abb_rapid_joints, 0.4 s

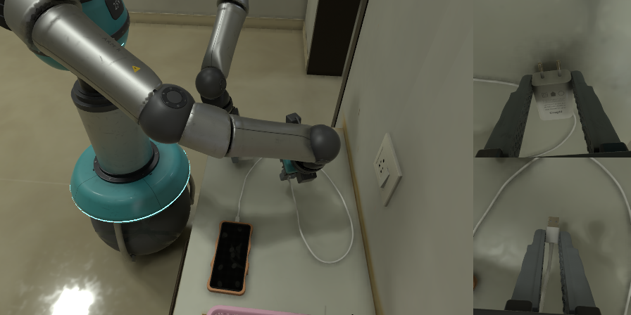R joints 61 29 -78 48 -78 73 -100, 470 -139 86, -15 45 -88, 94 34 1, 14. L joints 78 3 -127 96 -123 61 -60, 329 -31 45, 22 4 -97, -16 99 1, 41. Torso joints 14. Camera 399 -702 714, -7 69 -72, 100 9 0
T_ROB_R: MoveAbsJ [60.8,29.2,-77.7,47.9,-78.0,73.5,-100.0], vmax, fine, tool0;
T_ROB_R: g_MoveTo 14.2;
T_ROB_L: MoveAbsJ [78.1,3.3,-127.3,96.5,-123.2,61.1,-60.1], vmax, fine, tool0;
T_ROB_L: g_MoveTo 41.0;
Set_torso [14.3];

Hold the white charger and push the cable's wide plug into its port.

T_ROB_R: MoveAbsJ [62.1,21.2,-80.2,39.2,-79.5,80.6,-115.4], vmax, fine, tool0;
T_ROB_R: g_MoveTo 0.0;
T_ROB_L: MoveAbsJ [79.2,6.8,-127.5,100.0,-125.0,57.6,-75.0], vmax, fine, tool0;
T_ROB_L: g_MoveTo 31.3;
